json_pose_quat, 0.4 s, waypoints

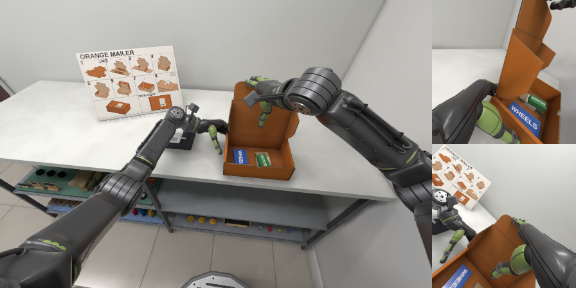R 546 -61 1031, 30 11 -95, 90 29 32, 96, tips 15 5 124, 26 144 97, 5 155 98, -18 146 96, -37 120 89. L 577 15 858, -42 -69 -59, -86 52 0, 96, tips 15 13 122, 21 -105 125, 3 -108 125, -13 -108 121, -28 -105 101. Base. Head 7 46. Camera 102 9 1337, 69 8 -72, 12 -99 0
{"right": {"position": [0.546, -0.061, 1.031], "rotation": [0.093, 0.581, 0.797, 0.135], "gripper": 0.096, "thumb": [0.015, 0.005, 0.124], "index": [0.026, 0.144, 0.097], "middle": [0.005, 0.155, 0.098], "ring": [-0.018, 0.146, 0.096], "little": [-0.037, 0.120, 0.089]}, "left": {"position": [0.577, 0.015, 0.858], "rotation": [0.393, 0.438, -0.777, 0.222], "gripper": 0.096, "thumb": [0.015, 0.013, 0.122], "index": [0.021, -0.105, 0.125], "middle": [0.003, -0.108, 0.125], "ring": [-0.013, -0.108, 0.121], "little": [-0.028, -0.105, 0.101]}, "base": [0.000, 0.000, 0.000], "head": [0.120, 0.799]}

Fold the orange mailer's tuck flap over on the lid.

{"right": {"position": [0.547, -0.061, 1.030], "rotation": [0.092, 0.581, 0.797, 0.134], "thumb": [0.014, 0.005, 0.124], "index": [0.027, 0.149, 0.088], "middle": [0.004, 0.154, 0.102], "ring": [-0.016, 0.146, 0.096], "little": [-0.039, 0.125, 0.083]}, "left": {"position": [0.578, 0.015, 0.858], "rotation": [0.394, 0.437, -0.778, 0.222], "thumb": [0.015, 0.014, 0.123], "index": [0.021, -0.109, 0.123], "ring": [-0.012, -0.108, 0.121], "little": [-0.028, -0.106, 0.102]}}
